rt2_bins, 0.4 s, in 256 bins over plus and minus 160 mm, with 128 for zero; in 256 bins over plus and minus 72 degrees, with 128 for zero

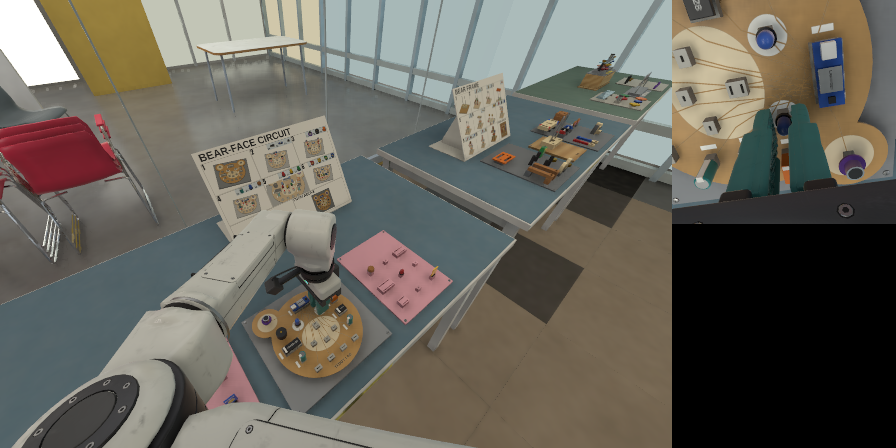R 782 -32 44, 0 0 -100, 100 0 0, 14. Base. Camera 507 143 584, 57 -47 -67, -63 -78 0

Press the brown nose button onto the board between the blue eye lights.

0 127 128 132 128 128 128 192 128 128 128
